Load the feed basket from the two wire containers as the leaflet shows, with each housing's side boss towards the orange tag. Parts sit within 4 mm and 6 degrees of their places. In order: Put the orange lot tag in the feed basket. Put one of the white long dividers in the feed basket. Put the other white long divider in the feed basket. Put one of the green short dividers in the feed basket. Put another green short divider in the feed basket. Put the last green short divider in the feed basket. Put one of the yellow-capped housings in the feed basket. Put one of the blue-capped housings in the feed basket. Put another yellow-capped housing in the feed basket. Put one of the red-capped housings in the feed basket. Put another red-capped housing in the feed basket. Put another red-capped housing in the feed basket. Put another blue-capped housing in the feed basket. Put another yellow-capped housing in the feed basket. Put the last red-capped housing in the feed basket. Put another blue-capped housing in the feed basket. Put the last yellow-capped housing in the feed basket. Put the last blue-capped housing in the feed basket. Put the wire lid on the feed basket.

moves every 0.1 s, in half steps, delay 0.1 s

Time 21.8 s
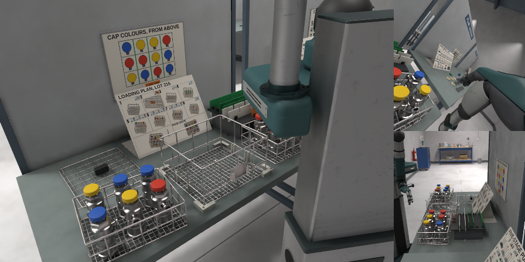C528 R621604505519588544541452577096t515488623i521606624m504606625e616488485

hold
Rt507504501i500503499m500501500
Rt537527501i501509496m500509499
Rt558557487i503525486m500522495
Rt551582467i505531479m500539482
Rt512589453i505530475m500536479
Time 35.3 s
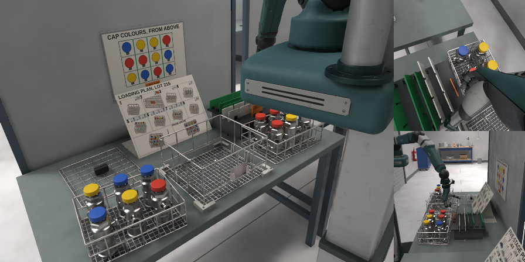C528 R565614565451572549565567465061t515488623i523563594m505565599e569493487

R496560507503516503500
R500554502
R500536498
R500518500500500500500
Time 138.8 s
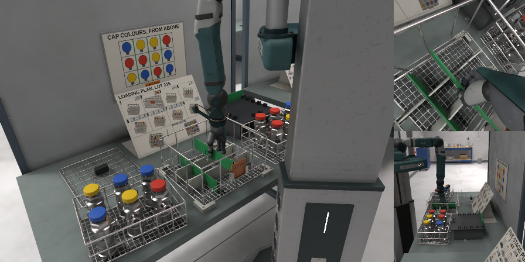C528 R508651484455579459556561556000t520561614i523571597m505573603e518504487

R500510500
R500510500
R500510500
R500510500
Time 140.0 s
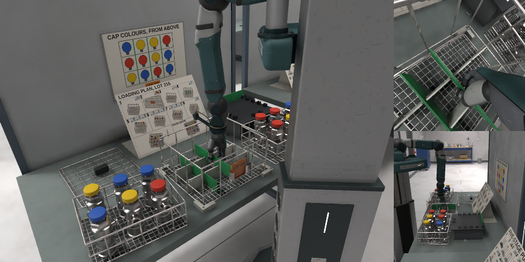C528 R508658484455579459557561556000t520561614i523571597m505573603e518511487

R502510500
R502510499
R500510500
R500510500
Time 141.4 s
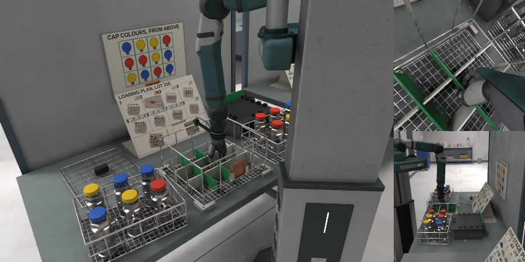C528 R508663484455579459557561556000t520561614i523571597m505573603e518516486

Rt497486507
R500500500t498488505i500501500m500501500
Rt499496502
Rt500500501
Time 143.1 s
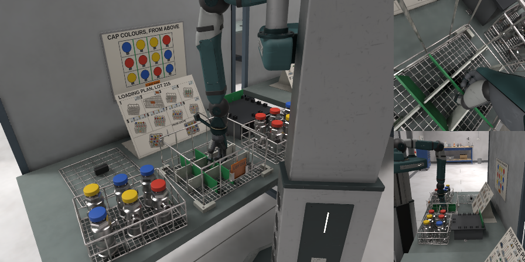C528 R509657484455579459557561555010t517547622i523571597m505573603e518509487

hold
hold
hold
R500490500t525510496i500497501m500497501
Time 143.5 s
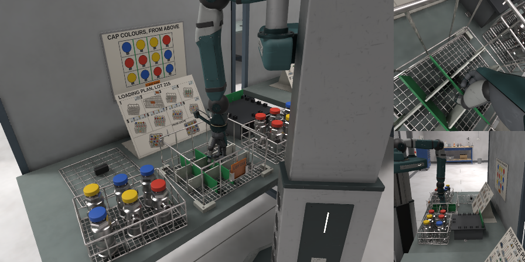C528 R509656484455579459557561555010t517547622i523571597m505573603e518509487

R500478500t542522485
R500456500t545535470
R500434500500500498500t526540462
R500418500t510530469
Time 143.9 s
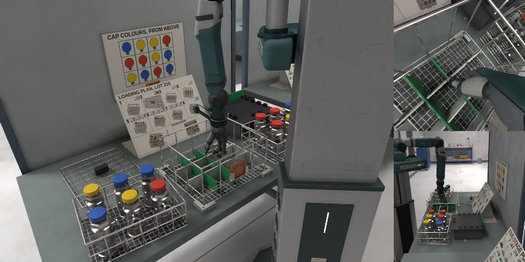C528 R509647485455579459557561555000t566578596i523568598m505570604e518499487

R500410500
R500406500500500498500t497507494
R500410500
R500424500t498501501
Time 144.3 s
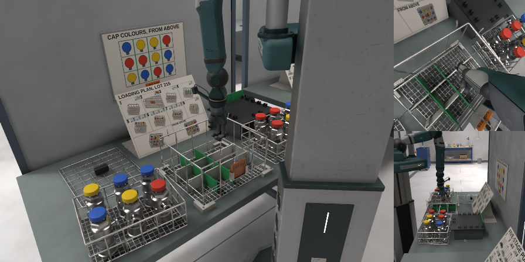C528 R509627485455580459558561555000t565596579i523568598m505570604e522479486

R500442498t499500501
R500466500500500498500
R500486500
R498496500
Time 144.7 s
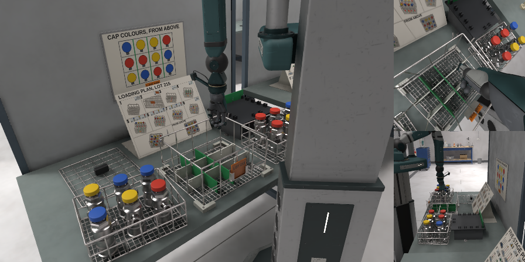C528 R509618484456580459558560555000t564596580i523568598m505570604e525471485

R498498500
hold
R500500500500500500500
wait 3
Rt501497502
Rt501498501
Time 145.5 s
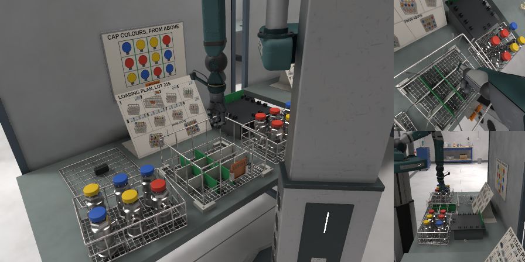C528 R509618484456580459558560555000t565596580i523568598m505570604e525471485

Rt502497501
Rt512490503
Rt512490503
Rt512489503
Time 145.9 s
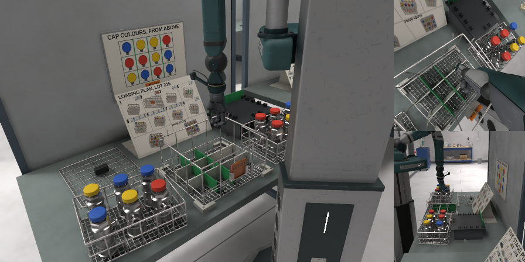C528 R509618484456580459558560555000t571589582i523568598m505570604e525471485

Rt511488502
Rt510489502
Rt509489501
Rt508489501
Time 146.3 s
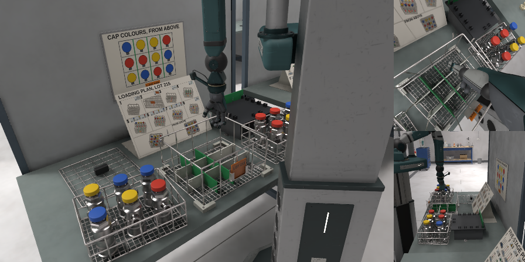C528 R509618484456580459558560555000t585576585i523568598m505570604e525471485

Rt504493502
Rt504495501
R501500502t503492502
R503500511500504500500t503491503
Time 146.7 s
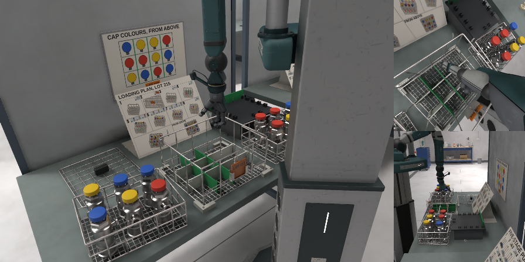C528 R509618484456580459558560555000t591566587i523568598m505570604e525471485

R505500522500510500500t500496503
R510500544500522500500t501496502
R515500565500532500500t501492503
R519500583500538500500t502491503
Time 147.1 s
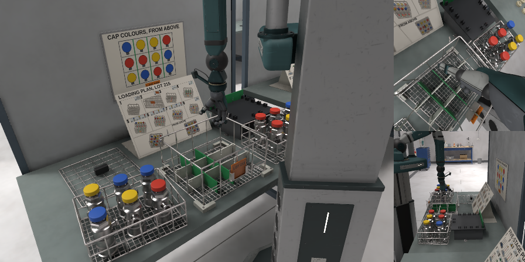C528 R510618490453580463563560549000t592560590i523568598m505570604e527471489

R522500592500540500500t503489502
R522500594500542500500t504489501
R520500594500542500500t502489502
R522500594500542500500t502490501
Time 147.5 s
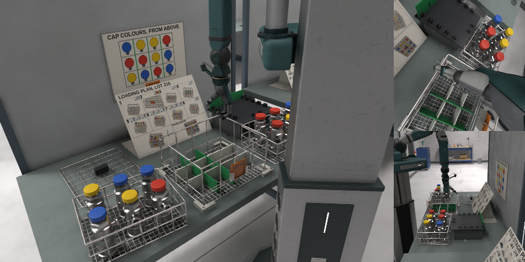C528 R514618512443580481576560525008t595547592i523568598m505570604e535472506

R521500596500540500500t501491502
R519502596500538500500t502490501
R520502594500538500500t502489500
R520500594500536500500t500489502
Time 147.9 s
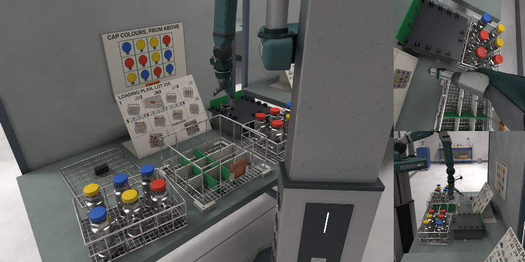C528 R519618534440580498580560502019t597535594i523568598m505570604e543474518

R518498593500534500500t500487502
R518500595502534500500t499488501
R519500596502534500500t498488502
R518500595500532500500t499485501
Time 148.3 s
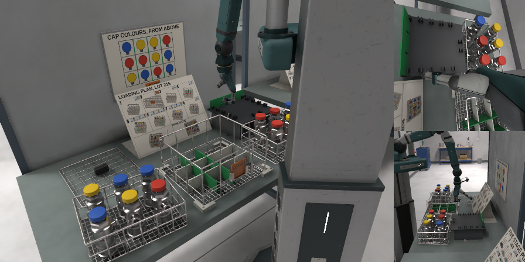C528 R523618553441580512578560483032t597522596i523568598m505570604e549476524

R518500595500530500500t500485499
R519500596502530500500t499487499
R519500596502530500500t497489501
R518500595500528500500t496488501
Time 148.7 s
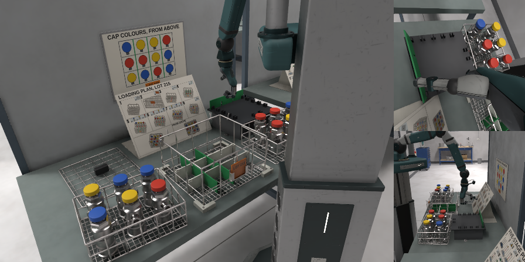C528 R528618577447580527571560463050t595504596i523568598m505570604e557484533

R518500595500528500500t496490501
R518502595502528500500t495493502
R517504591502524500500t495496503
R516516578502520500500t494497504
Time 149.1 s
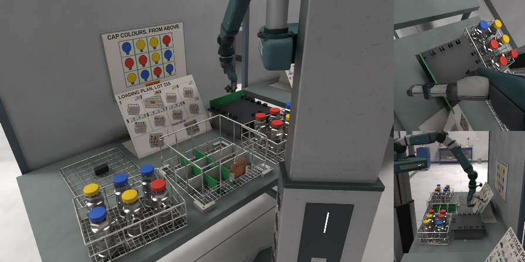C528 R531619596453580537563560451060t590494598i523568598m505570604e561492537

R512532561502516500500t492497506
R507542537500510500500t491497506
R502542517502506500500t491498506
R500530506t493499505
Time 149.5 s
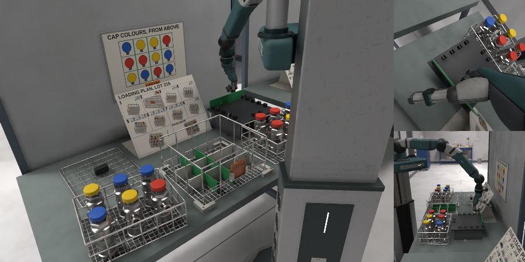C528 R534626610458580542557559443064t580490605i523568598m505570604e565510540

R500516500t492499504
R500506500500500500500t493499504
Rt492499504
Rt489498505
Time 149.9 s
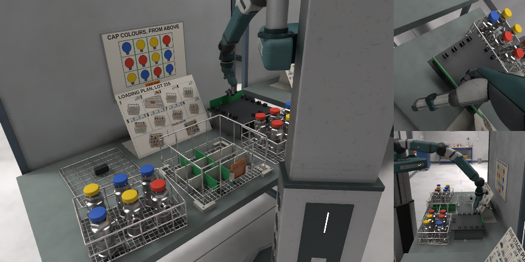C528 R534629611458580543556560443066t570489610i523568598m505570604e565513540

hold
Rt492499503
Rt492499503
Rt492499503
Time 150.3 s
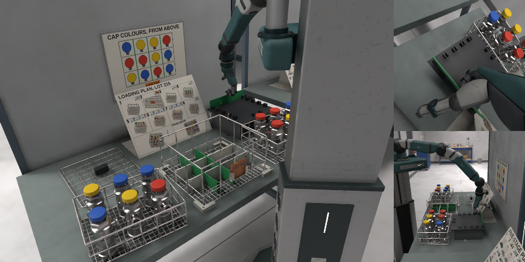C528 R534629611458580543556560443067t560487615i523568598m505570604e565513540

Rt492499503
Rt492500502
Rt493500502
Rt494500502
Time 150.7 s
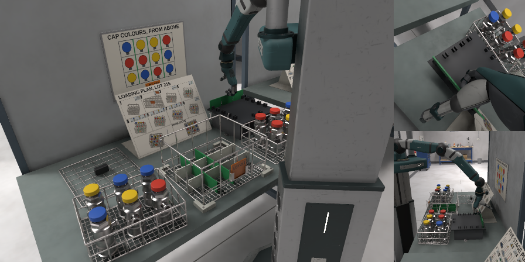C528 R534629611458580543556560443068t550486619i523568598m505570604e565513540

Rt492500502
Rt492500502
Rt493500501
Rt492500501
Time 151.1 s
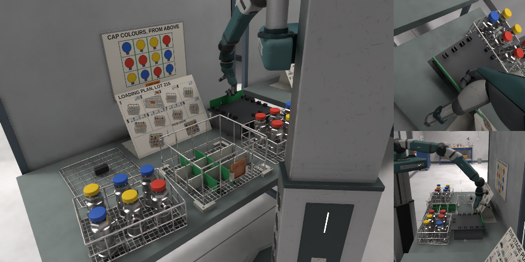C528 R534629611458580543556560443068t540486621i523568598m505570604e565513540

Rt492500501
Rt491500501
Rt491501501
Rt491501501
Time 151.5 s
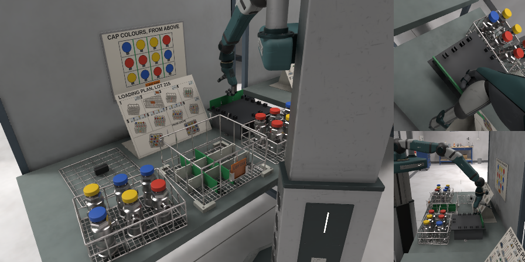C528 R534629611458580543556560443068t530486622i523568598m505570604e565513540

Rt491501501
Rt491501501
Rt492501500
hold
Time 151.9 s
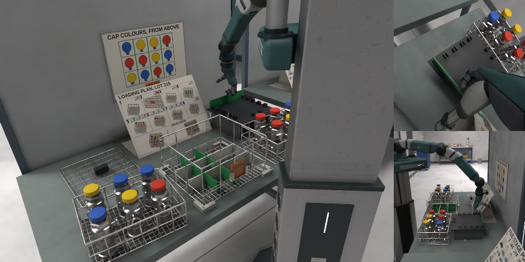C528 R534629611458580543556560443067t521487623i523568598m505570604e565513540

hold
hold
Rt500504501
Rt498509502
Rt496517503
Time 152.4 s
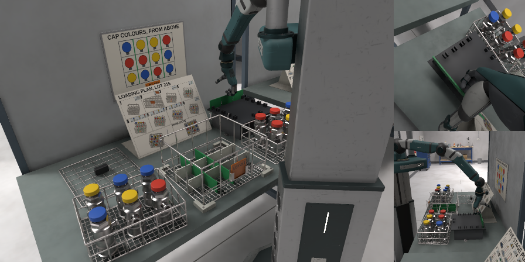C528 R534629611458580543556560443063t515491624i523568598m505570604e565513540

Rt494514502
Rt496514502
Rt499513501
Rt501513501
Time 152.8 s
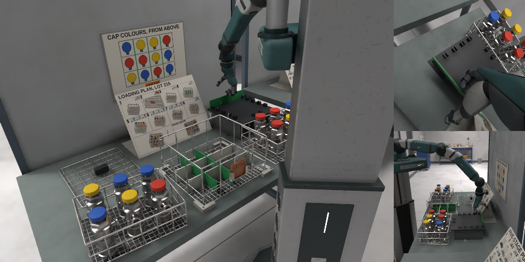C528 R534629611458580543556560443045t510509626i523568598m505570604e565513540

Rt502513500
Rt502513500
Rt502513499
Rt502513499
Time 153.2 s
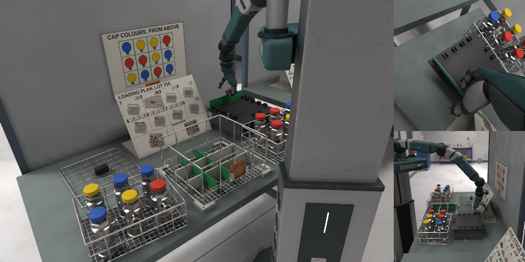C528 R534629611458580543556560443030t513524627i523568598m505570604e565513540

Rt502513498
Rt502513498
R500502498t502513497
R502508499t502510497
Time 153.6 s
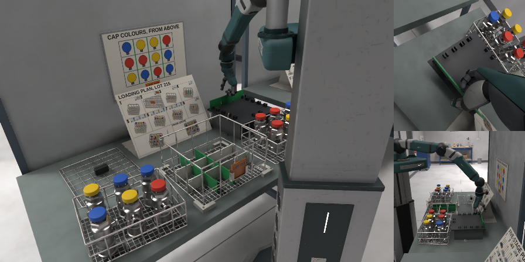C528 R534629611458580543556560443014t515540624i523568598m505570604e565513540

R502516499
R500522498t501504498
R500528498
R500528500
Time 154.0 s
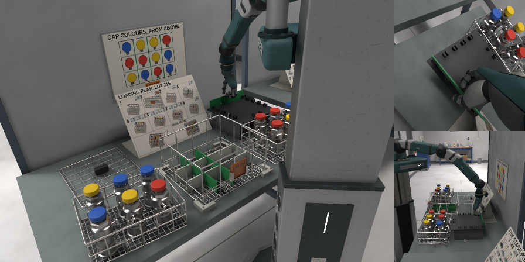C528 R534634610458580543556560443007t517547622i523568598m505570604e565518540

R500528498
R500528498
R500522500
R502518500
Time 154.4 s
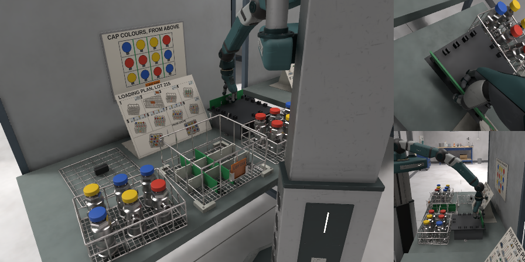C528 R534640610458580543556560443007t517547621i523568598m505570604e566525538

R502510500
R500504500
hold
hold
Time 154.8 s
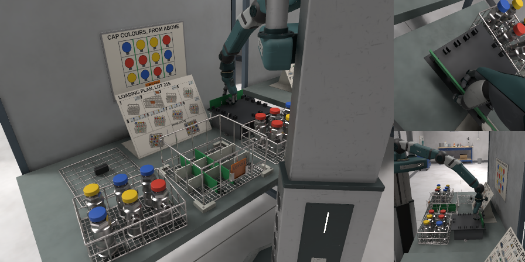C528 R534641610458580543556560443007t517547621i523568598m505570604e566527538

hold
Rt503514493
hold
Rt503514492
Rt503513491
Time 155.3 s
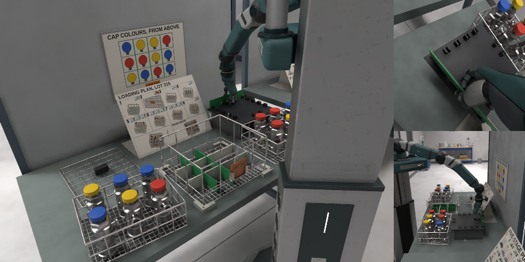C528 R534641610458580543556560443000t519558616i523569598m505570604e566527538

Rt503512491
Rt503512491
Rt502512491
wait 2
R500498500
R500492500
R500480500
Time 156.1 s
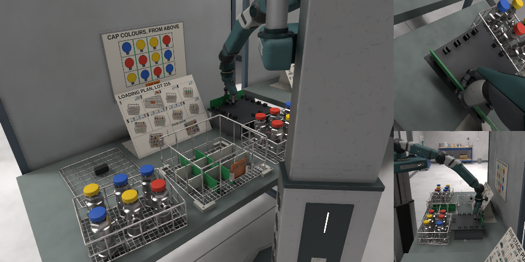C528 R534641610458580543556560443000t520560615i523570597m505571603e566526538

R500466500
R500448500
R500430500
R500420498
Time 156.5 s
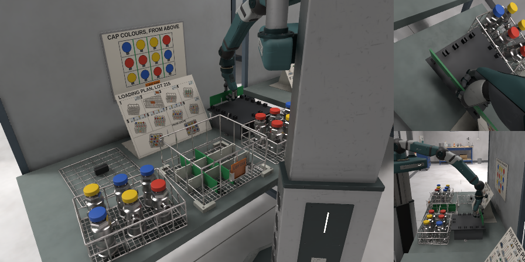C528 R534632610458580543556560443000t520560615i523570597m505571603e565513540

R500420490500498500500
R499434473500490500500
R498452452498484500500
R495474429498478500500
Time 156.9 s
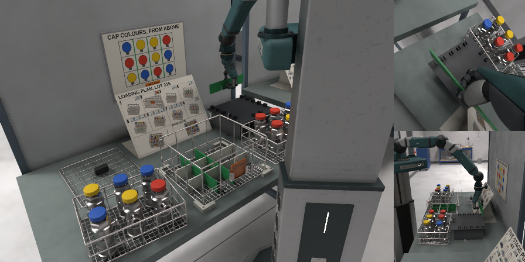C528 R534616606456579541558561446000t520560615i523570597m505571603e564493539

R494490410500470500500
R494498402500468500500
R492498399498466500500
R493500397498464500500
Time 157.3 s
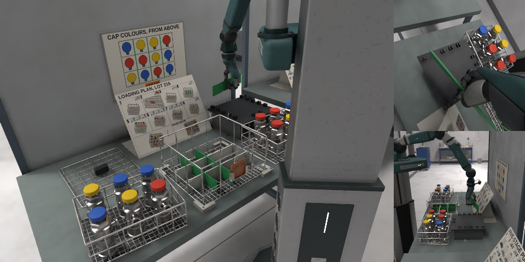C528 R532614586448579531569561460000t520560615i523570597m505571603e561480534

R493500397498464500500
R492500399500464500500
R492500399500464500500
R492500399498462500500
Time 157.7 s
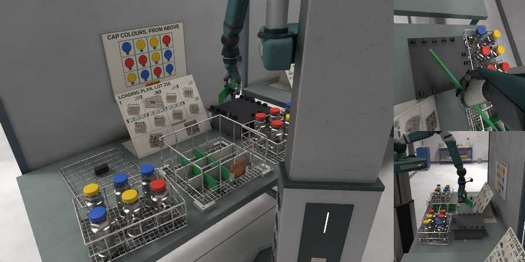C528 R530614563441579516577561481000t520560615i523570597m505571603e556473527

R490500399498460500500
R490500399500458500500
R492500399500458500500
R492500399500456500500
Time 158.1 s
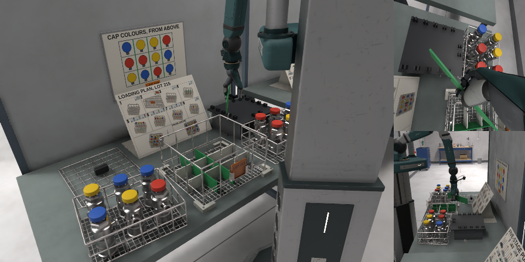C528 R528614540439580497579561505000t520560615i523570597m505571603e549469520

R490500401500454500500
R490500399500454500500
R490500401500452500500
R489500403500452500500
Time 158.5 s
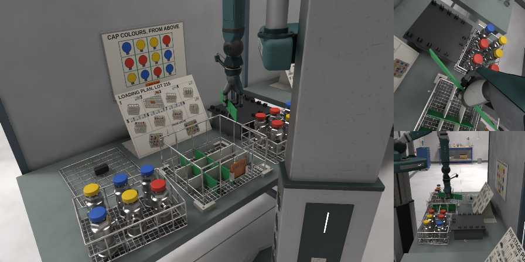C528 R526614520443579480574561528000t520560615i523570597m505571603e543467513

R490502409500454498500
R492506426499460498500
R495508447500470500500
R497508470500482500500
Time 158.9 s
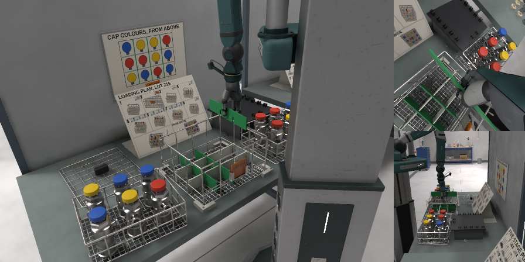C528 R524615498455580460559560553000t520560615i523570597m505571603e533468500

R499506487
hold
hold
hold
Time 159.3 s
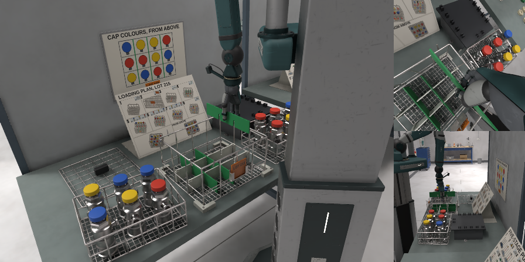C528 R523616495457580458556560556000t520560615i523570597m505571603e532469499

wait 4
R502504500
R502510500
R500520500
R500530498500502500500
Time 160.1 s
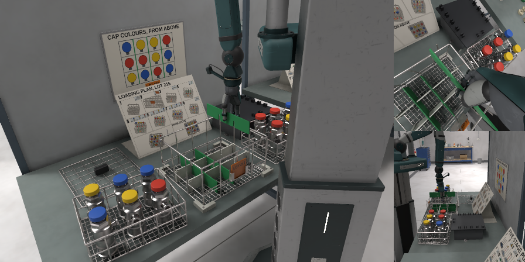C528 R524617495457580458556560556000t520560615i523570597m505571603e532470499

R502540499
R502548500
R502556500
R502562500
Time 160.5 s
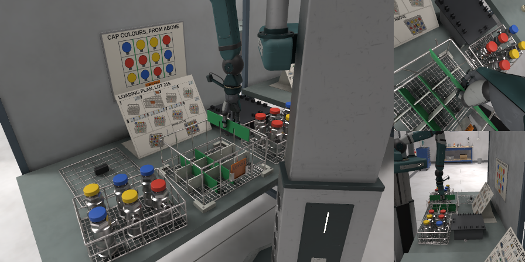C528 R524627495457580458557560556000t520560615i523570597m505571603e527482501

R500568500
R500568500
R502562499
R502554500
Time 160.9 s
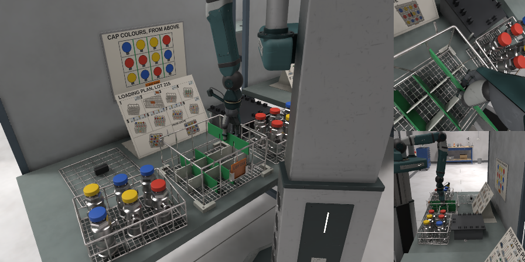C528 R524641495457580458557560556000t520560615i523570597m505571603e525493502

R500536500
R500516500
hold
R502500500
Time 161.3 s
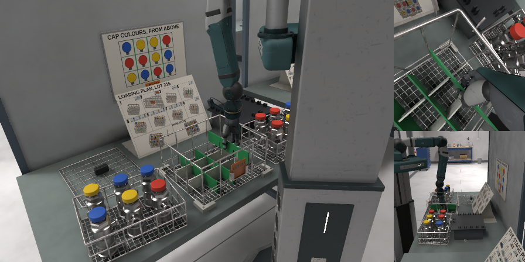C528 R524649495457580458557560556000t520560615i523570597m505571603e524502503

hold
R500500500
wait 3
R500500500
R500504498
